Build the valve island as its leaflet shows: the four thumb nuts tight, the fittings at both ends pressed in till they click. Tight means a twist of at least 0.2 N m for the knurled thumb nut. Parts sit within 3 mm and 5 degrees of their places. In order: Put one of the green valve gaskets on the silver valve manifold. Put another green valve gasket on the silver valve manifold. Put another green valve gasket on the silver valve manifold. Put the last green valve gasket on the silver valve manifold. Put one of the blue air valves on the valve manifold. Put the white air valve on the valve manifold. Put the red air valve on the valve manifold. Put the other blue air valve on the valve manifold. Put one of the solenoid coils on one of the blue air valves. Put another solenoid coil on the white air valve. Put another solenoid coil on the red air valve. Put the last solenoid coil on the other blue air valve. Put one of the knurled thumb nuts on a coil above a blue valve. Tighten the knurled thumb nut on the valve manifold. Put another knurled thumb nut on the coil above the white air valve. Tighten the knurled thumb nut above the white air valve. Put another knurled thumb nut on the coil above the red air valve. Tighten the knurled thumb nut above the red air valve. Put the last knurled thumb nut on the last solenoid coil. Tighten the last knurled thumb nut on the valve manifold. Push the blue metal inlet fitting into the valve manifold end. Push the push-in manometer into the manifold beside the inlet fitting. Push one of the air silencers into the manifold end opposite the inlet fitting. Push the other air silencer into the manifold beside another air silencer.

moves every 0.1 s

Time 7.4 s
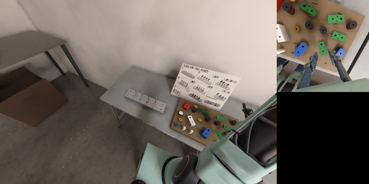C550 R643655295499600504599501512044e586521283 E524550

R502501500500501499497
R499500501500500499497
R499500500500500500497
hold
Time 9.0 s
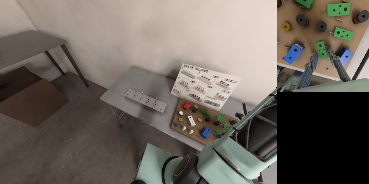C550 R643669294499600502600500507041e592528287 E524550

hold
hold
hold
hold
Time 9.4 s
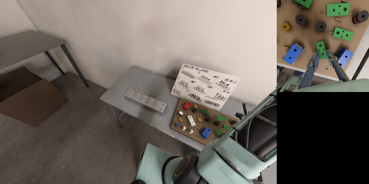C550 R643669294499600502600500507031e592528287 E524550

hold
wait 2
R499490500
R499480500
R499474502500497500500
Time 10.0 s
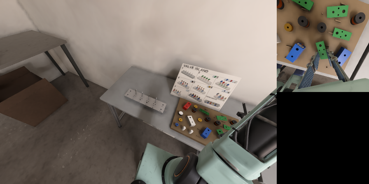C550 R643665294500600502600500507030e590525286 E524550

R499475503499494500500
R497483506499488500500
R496493509499484500500
R495499511500482500500
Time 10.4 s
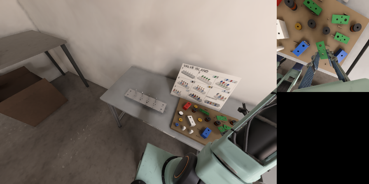C550 R642657296500600501597500523030e585521285 E524550

R495500511500481500500
R495500510500480500500
R496500510500481500500
R496501510500482500500
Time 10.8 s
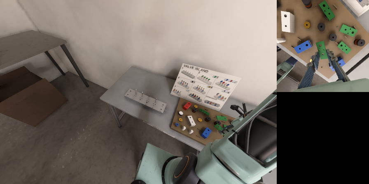C550 R640657301499600501587500550030e585521284 E524550

R495500510500481500500
R494500510500481499500
R495500510500481499500
R495501510500481500500
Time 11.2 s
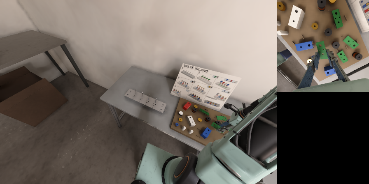C550 R638657305500600501572500569030e584520284 E524550

R496503509500482500500
R496508508500485500500
R496512507500487500500
R497517506500490500500
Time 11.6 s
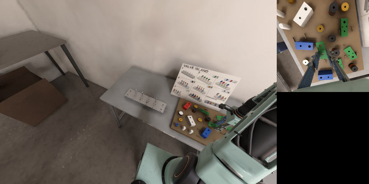C550 R636661309499600500550500586030e586522285 E524550

R498521504500493499500
R499520503500496499500
R500514501
R500507500
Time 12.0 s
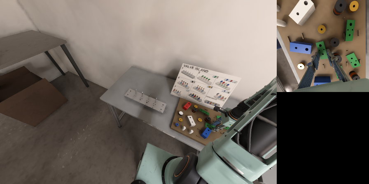C550 R635668310500600500544500590030e589526288 E524550

hold
hold
R500501500500500500514
R500501500500500500512
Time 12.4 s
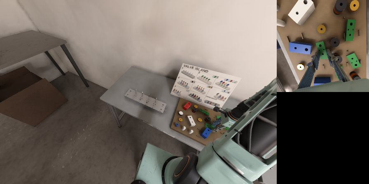C550 R635669310500600500544500590032e590527288 E524550

hold
hold
hold
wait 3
R500500500500500500479
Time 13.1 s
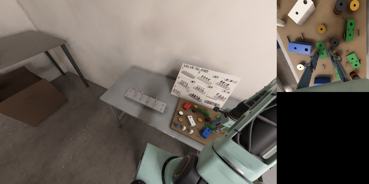C550 R635669310500600500544500590042e590527288 E524550

hold
hold
hold
hold
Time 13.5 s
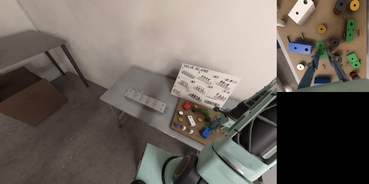C550 R635669310500600500544500590031e590527288 E524550

hold
hold
hold
R500490500
R500478500
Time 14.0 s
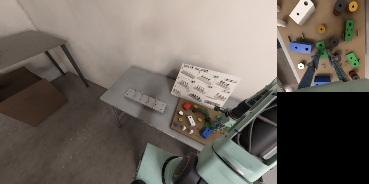C550 R635666310500600501544499590031e589526287 E524550

R497464501500499500500
R493454503499497500500
R482454509499492500500
R471463515499487501500
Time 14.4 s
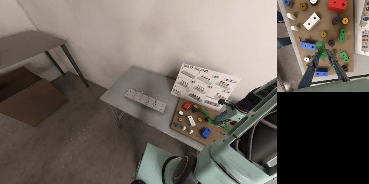C550 R630648313501600500537499593031e578516282 E524550

R463478520499484501500
R459489523500482501500
R458497524500481500500
R457499524500481500500
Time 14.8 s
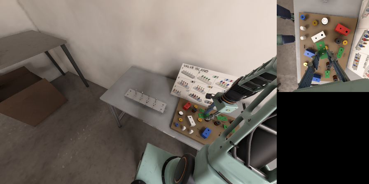C550 R612643322500600500510500599031e568511280 E524550

R457500524500481501500
R458500523500481501500
R458500523500481501500
R457500524500481500500
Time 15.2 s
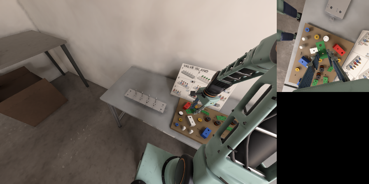C550 R594643332500600500482500598031e562510281 E524550

R457500524501482500500
R457500523501482501500
R457500523500481501500
R458500523500481501500
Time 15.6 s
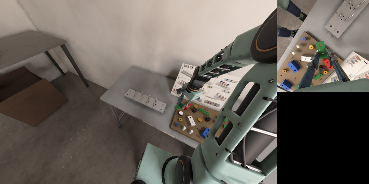C550 R575643343500600500455500589031e556510284 E524550

R458500523500481501500
R458500523500481500500e493504510
R458500523500482500500
R458500523501482501500
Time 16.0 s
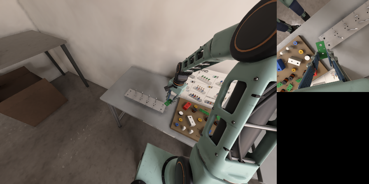C550 R560643351500600499434500576031e552512289 E524550

R457500524501481501500
R459500523500482500500
R464501520500484500500
R470502516501486501500
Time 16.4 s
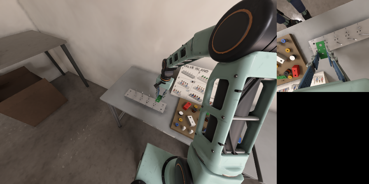C550 R540644362500600499415500553031e548515295 E524550

R481506510501492501500
R491509505501496500500
R497507502
hold
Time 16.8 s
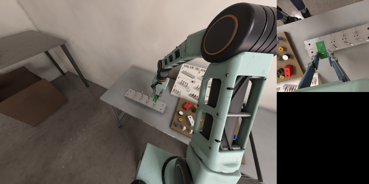C550 R537646364500600500412500548031e546517299 E524550

hold
hold
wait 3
R500503500499500500500
R500507501499499500500
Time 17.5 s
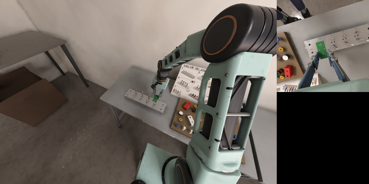C550 R537647364499600500412500548031e546518299 E524550

R500508501
R500506500
hold
R500501500
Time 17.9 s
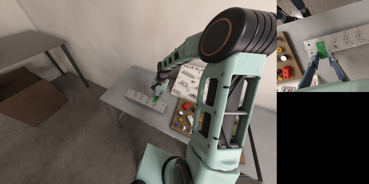C550 R537649364500600500412500547031e547519301 E524550

hold
hold
R500507500
R500514500
R500518500
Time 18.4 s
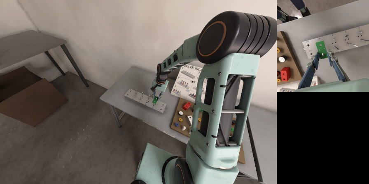C550 R537653364500600499412500547031e547520302 E524550

R500519500
R500519500
R500517500
R500513500
